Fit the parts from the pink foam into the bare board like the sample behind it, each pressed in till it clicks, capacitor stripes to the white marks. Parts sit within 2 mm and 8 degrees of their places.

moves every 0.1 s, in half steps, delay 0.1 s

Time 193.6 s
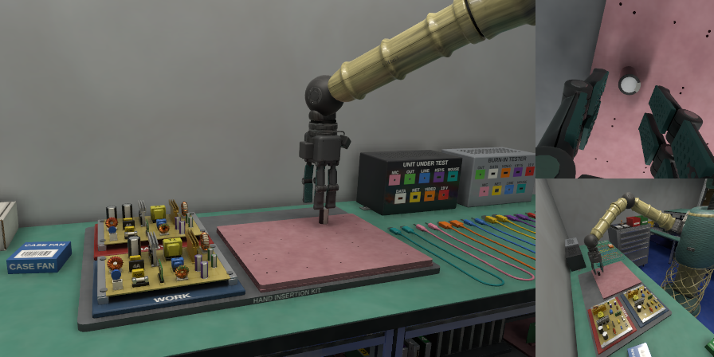C514 R532570492501600500535500406044e613464417

R499520499500500500496
R499540499500500500487
R500532500
hold
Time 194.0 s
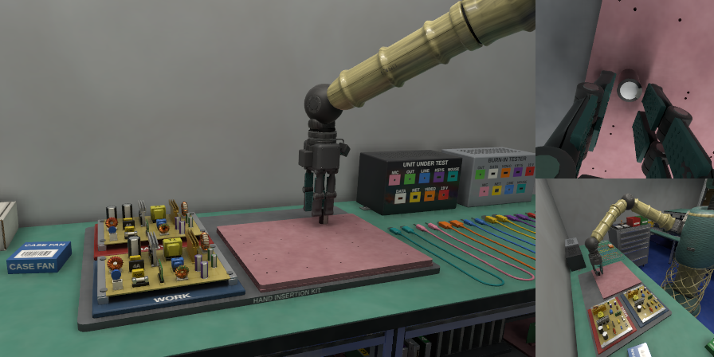C514 R532576492501600500535499406031e612466418

R500498497
R499498496500500500478
R499500499
hold
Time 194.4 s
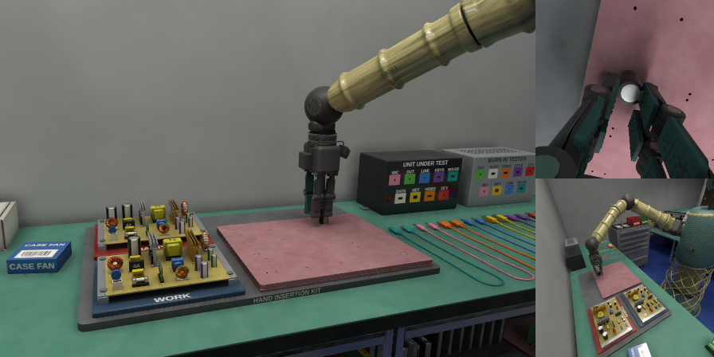C514 R532576491501600500535499406021e612466418

hold
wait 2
R500476500
R497450497
R486426491
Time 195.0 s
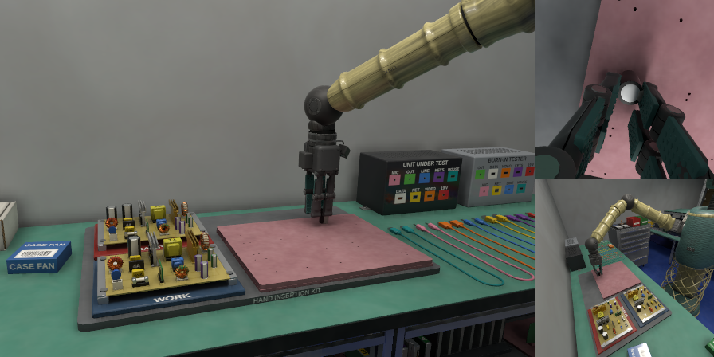C514 R532574492501600500535499406020e613466418

R471422480
R444444464
R424478447e448472484
R406496436
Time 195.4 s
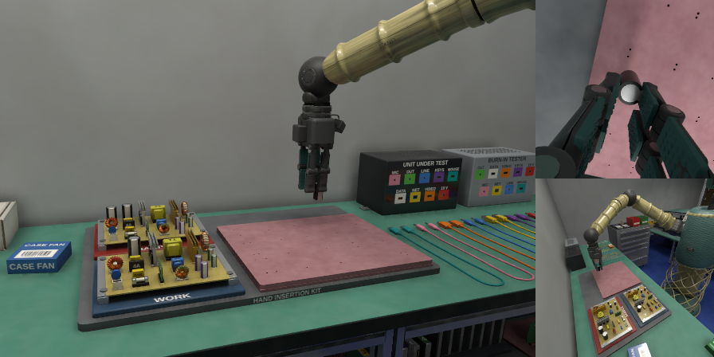C514 R523559486501600500535500406020e607457413

R399498432
R398498430
R399500432
R399502432
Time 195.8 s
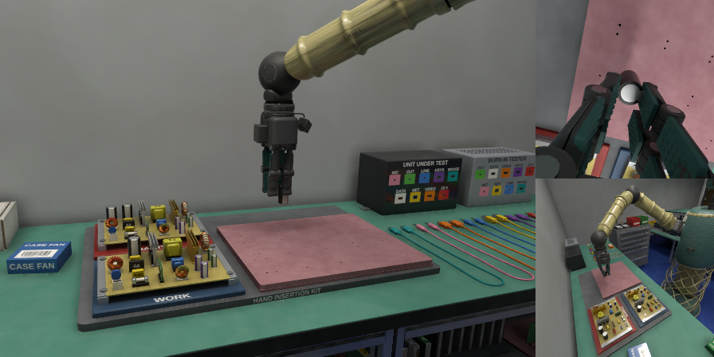C514 R505559473501600500535500406020e596455411

R398500430
R398498430
R399498432
R400500433
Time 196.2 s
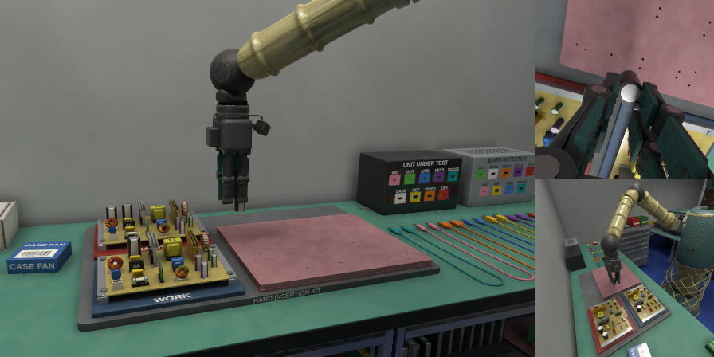C514 R479560456501600500535500406020e575453405

R399500432
R399500432
R399498432
R399498432
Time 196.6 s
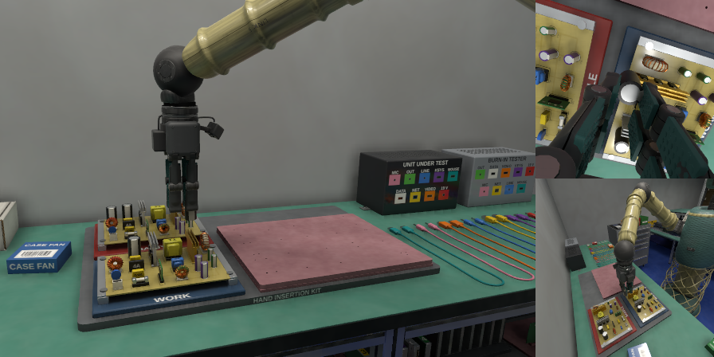C514 R457560441501600500535500406020e558455399

R400500433
R416504441e428514465
R435512454
R459532472
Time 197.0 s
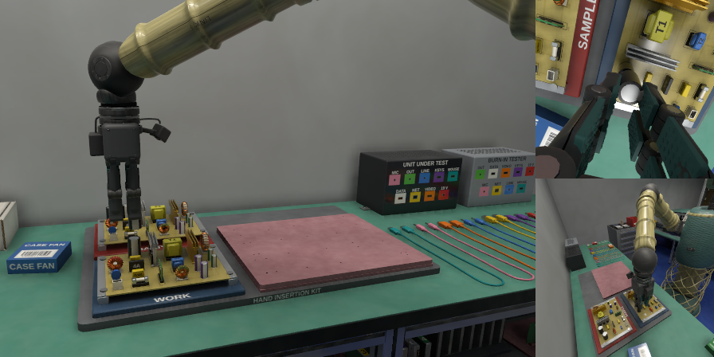C514 R437560427501600500535500406020e542459392

R482550489
R495550497
R499536499
R501516499
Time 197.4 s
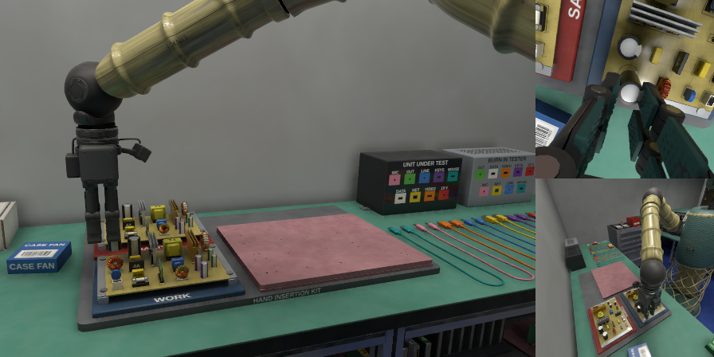C514 R433570425501600500535500406020e538464393

R501504499
hold
hold
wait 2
R503498500
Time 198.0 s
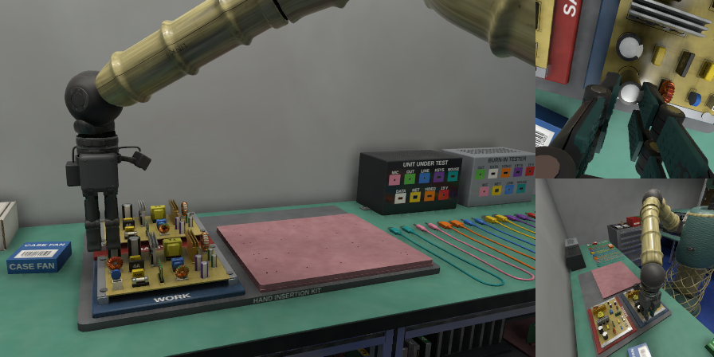C514 R433571425501600500535500406020e538464393

hold
hold
hold
R500502500
R500506500
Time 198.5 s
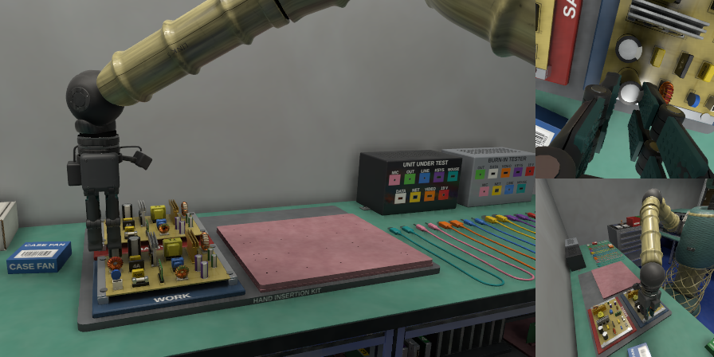C514 R434571425501600500535500406020e539464393

R500510500
R500512500
R500514500
R500516500
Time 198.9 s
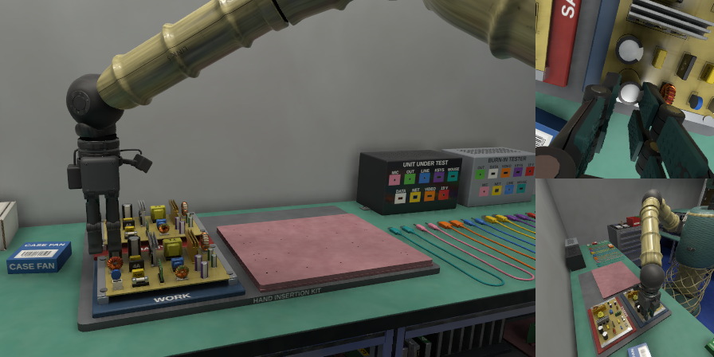C514 R434573425501600500535500406020e538465393

hold
hold
R500516500
R500518500
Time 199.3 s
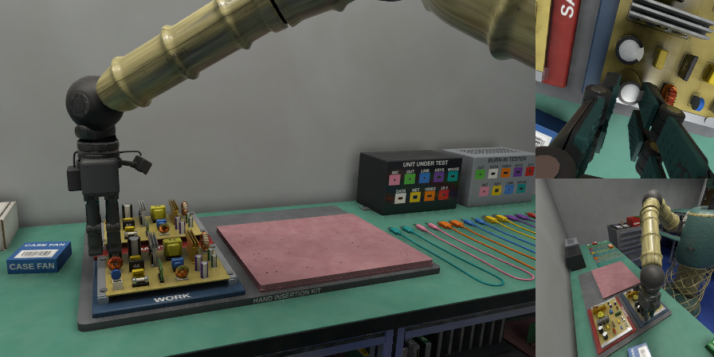C514 R434573425501600500535500406020e538465393

R500518500
R501518499
R501520499
hold
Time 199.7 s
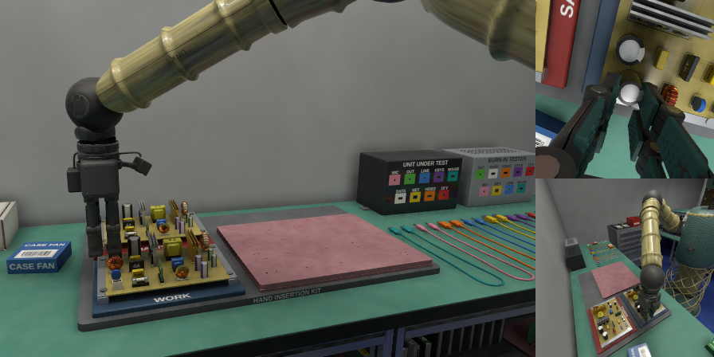C514 R433574425501600501535500406020e537466393

hold
R501510499
R501502499499500501510
R501500499500500500506
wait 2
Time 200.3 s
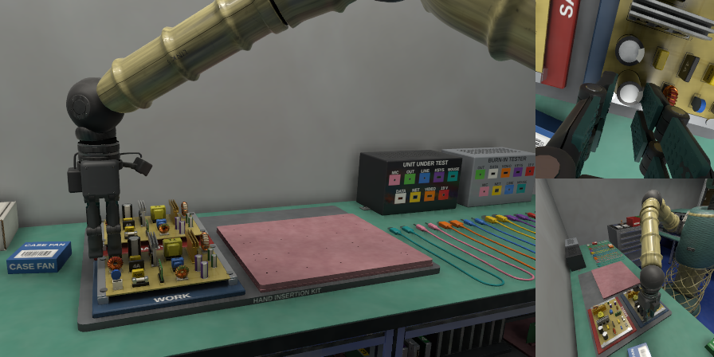C514 R434574425501600501535500406027e538465393

R500496500
R500486500
R500472500
R500462500
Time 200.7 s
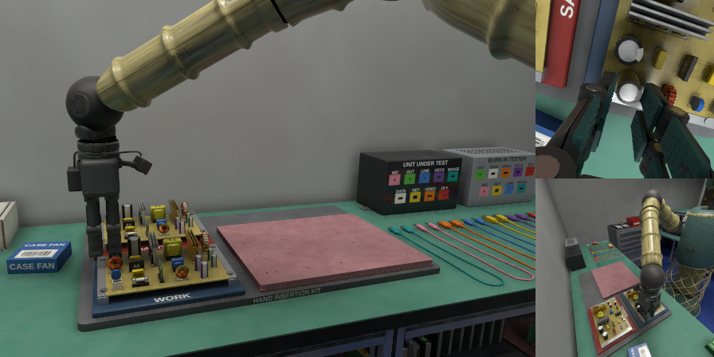C514 R434572425501600501535500406027e539464393

R501458501500500500540
R513456502500500500540
R525456504499500501540
R548456508499500501540
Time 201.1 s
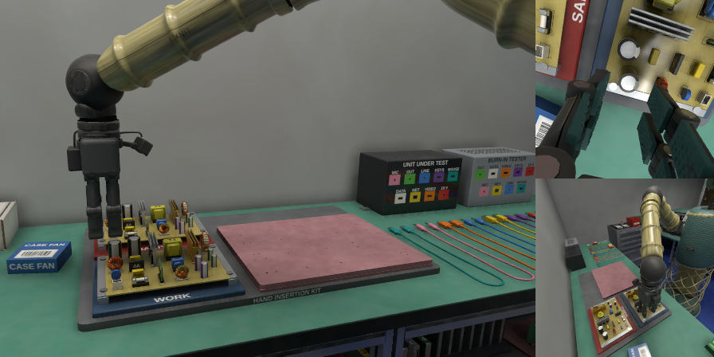C514 R435563425501600501535500406065e543458392

R570456515499500499540
R583456517
R584456516
R585458518e576454502
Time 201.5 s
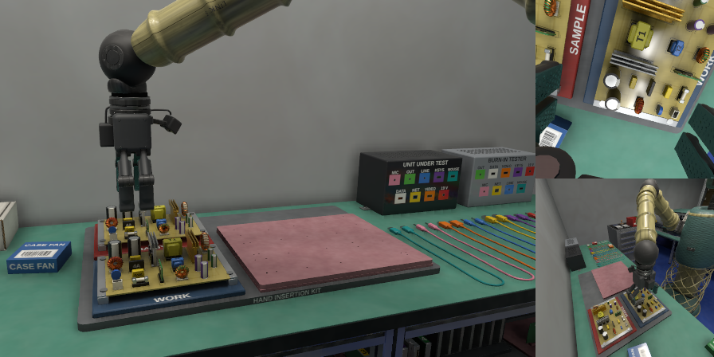C514 R448554428501600500535500406112e554451394

R585458518
R583456518
R576456516
R557462513
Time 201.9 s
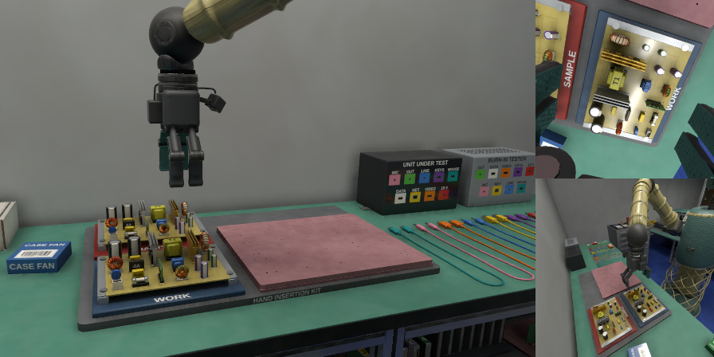C514 R469544432501600500535500406112e576440394

R536468508
R515482502
hold
hold
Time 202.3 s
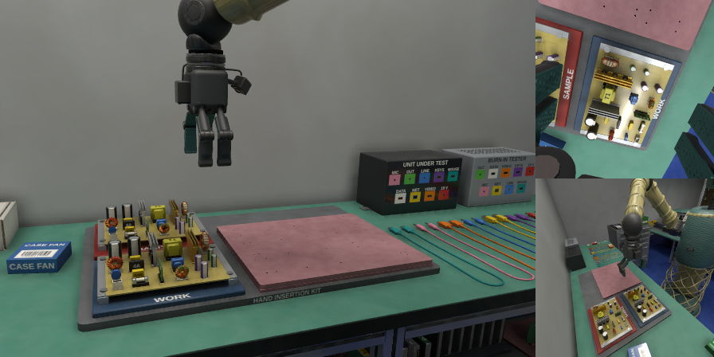C514 R476538434501600500535500406112e581438394

R499500501
hold
hold
hold
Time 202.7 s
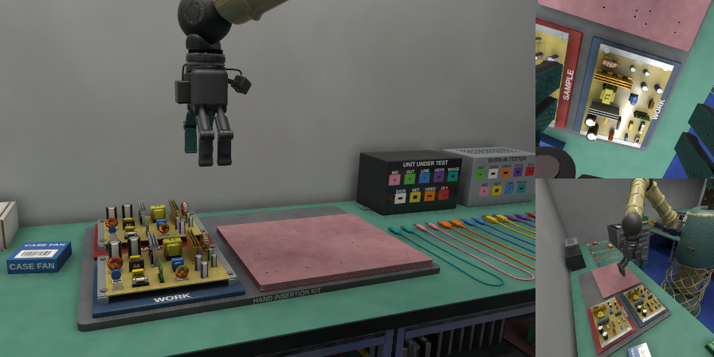C514 R476538434501600500535499406112e581438394

hold
hold
hold
hold
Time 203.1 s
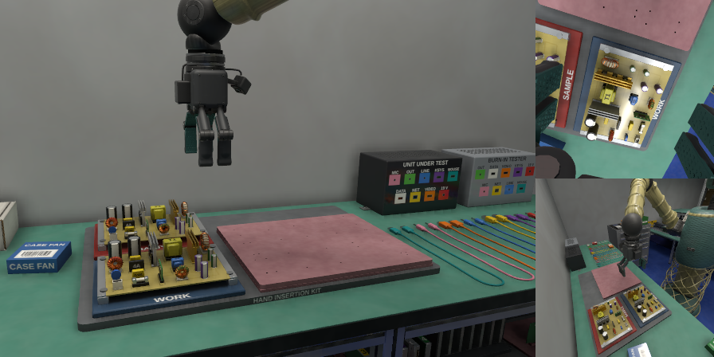C514 R476538434501600500535499406112e581438394

hold
hold
hold
hold
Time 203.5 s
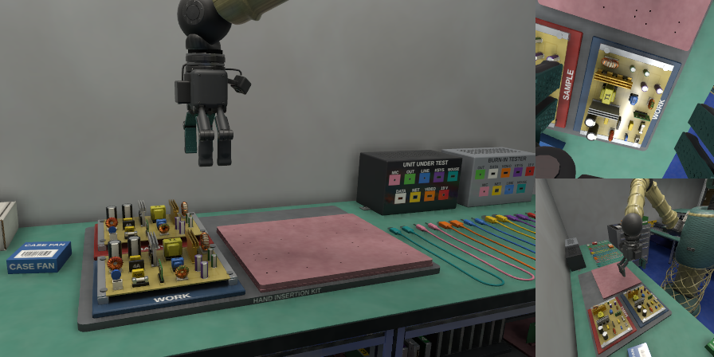C514 R476538434501600500535499406112e580438394

done
